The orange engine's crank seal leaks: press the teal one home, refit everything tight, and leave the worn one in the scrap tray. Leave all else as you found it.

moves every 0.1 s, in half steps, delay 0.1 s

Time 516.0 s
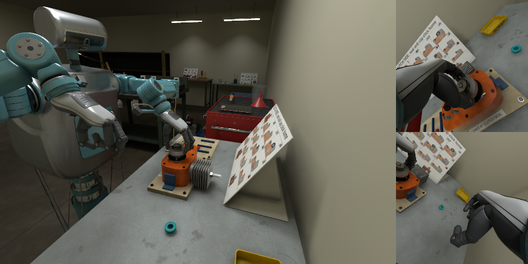C522 R450555336500600500596500471027t516517607i516576608m506544575e372535303 L485578391500600500404500529055t515489625i524419626m506419625e467537472

L500484500
hold
L500496500
hold
hold
L500486500t502489499i499506499m500505499
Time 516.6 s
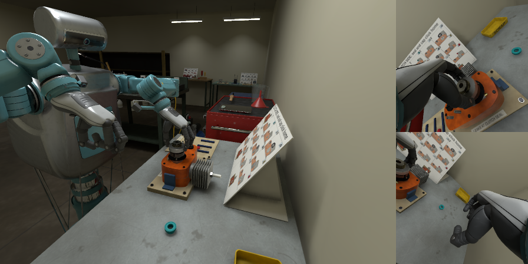C522 R450555336500600500596500471027t516517607i516576608m506544575e372535303 L485576391500600500404500529055t515489625i524419626m506419625e467536472

L500472500t502483498i499508499m500507499
L500460500m500508499e500472498
L500456502t501483498i499509499m500508499
L499458512
L501464526
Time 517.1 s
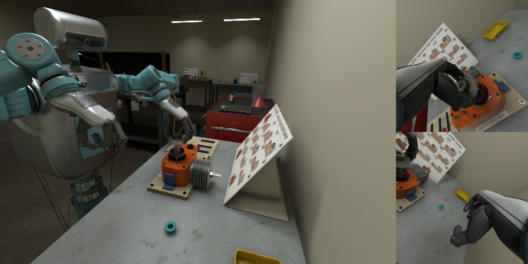C522 R450555336500600500596500471027t516517607i516576608m506544575e372536303 L485567391500600500404500529054t516488625i524419625m506420625e467531471

L504482550
L504500570
L504514586
L505520596e509514596
L506522602e502514602
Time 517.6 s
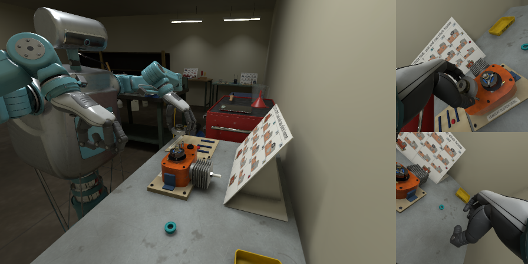C522 R450555336500600500596500471027t516517607i516576608m506544575e372535303 L486566408500600500404500529053t516488625i524419625m506420625e470531485

L504522602e494516603
L504522602e486516604
L506522602e478516605
L506522602e470516604
L505522600e461514601
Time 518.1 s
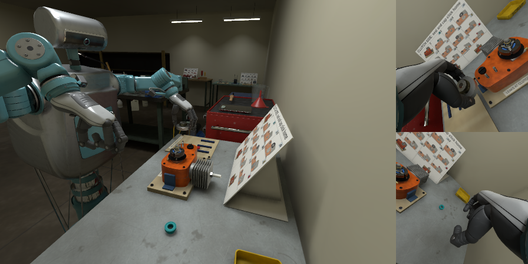C522 R450555336500600500596500471027t516517607i516576608m506544575e372535303 L487572436500600500404500530053t516488625i524419625m506420625e467536513

L505522600e453512600
L504522602e443508599
L504522602e433506598
L506524602e426502589
L505526600
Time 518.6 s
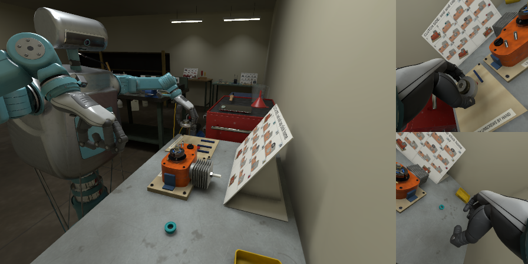C522 R450554336500600500596500471027t516517607i516576608m506544575e372535303 L488578463500600500404500530053t516488625i524419625m506420625e453539540

L505534596
L505546582
L503562564
L501574540
L500578520
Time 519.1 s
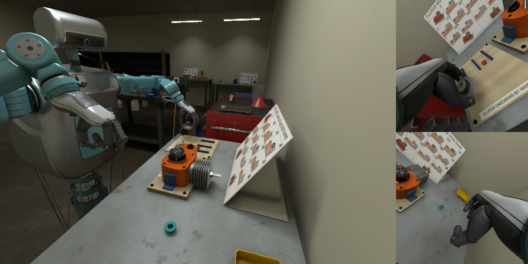C522 R450555336500600500596500471027t516517607i516576608m506544575e372535303 L489591485500600500404500529053t516488625i524419625m506420625e434539557

L501572506
L500560500
L500542500
L500528500t500487499i499507500m500506499
L500514500t500496500i500502500m500502500
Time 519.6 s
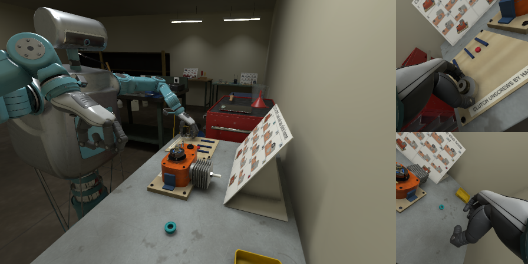C522 R450555336500600500596500471027t516517607i516576608m506544575e372535303 L489607486500600500404500529054t516488625i524419625m506420625e433543558

Lt500501500i500499500m500499500
Lt500501500
Lt500502500i500498500m500498500
Lt500502500i500498500m500498500
Lt500505500i500494500m500493500
Lt500506500i500493500m500492500
hold
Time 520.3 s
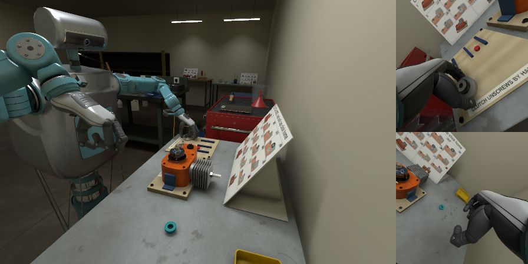C522 R450555336500600500596500471027t516517607i516576608m506544575e372535303 L489608486500600500404500529064t516493625i524414625m506414625e433544558

hold
hold
hold
L500480500
L500458500
L500440500
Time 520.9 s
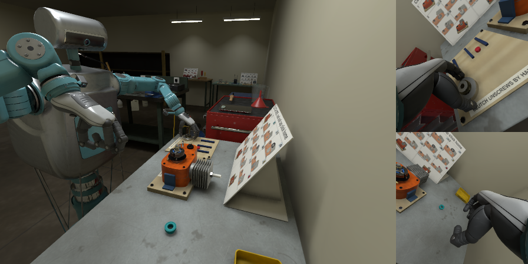C522 R450555336500600500596500471027t516517607i516576608m506544575e372535303 L489605486500600500404500529072t516497625i524410625m506410625e433543558

L500428496
L500420484
L498422468t500498500i500503500m500503500
L498432444i500501500m500501500e549490470
L497446424t500494500i500503500m500503500e567492454
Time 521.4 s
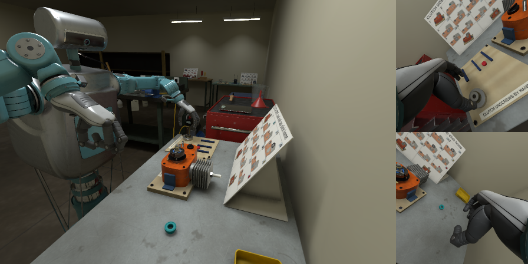C522 R450555336500600500596500471027t516517607i516576608m506544575e372535303 L489586482500600500404500529070t516496625i524411625m506411625e434540557

L498460408t499497500i500504500m500504500e581496434
L497472400t499496500i500505500m500505500
L494476398t500497500i500505500m500505500
L494476398t500497500i500505500m500505500
L496476398t500497500i500504500m500505500
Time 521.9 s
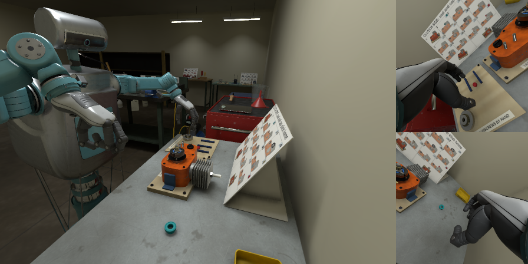C522 R450555336500600500596500471027t516517607i516576608m506544575e372536303 L488577456500600500404500529059t515491625i524417625m506417625e455539539

L496478398t500496500i500505500m500505500e551486402
L494478398i500504500m500504500e543482397
L494478398t500496500i500505500m500505500e534484393
L494478398t500496500i500504500e525482399
L494476398t500496500i500505500m500505500
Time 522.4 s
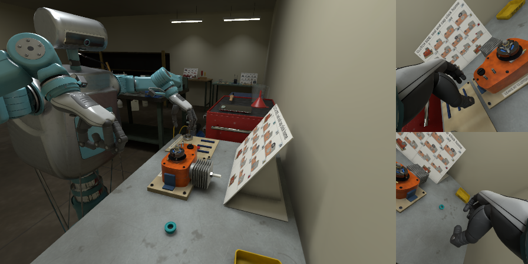C522 R450555336500600500596500471027t516517607i516576608m506544575e372536303 L487571429500600500404499529047t515486625i524424625m506424626e468535511

L494476398t500496500
L494478398t500495500i500505500m500505500
L497478400t500495500
L495482406t500495500i500504500m500504500
L495504422t500495500
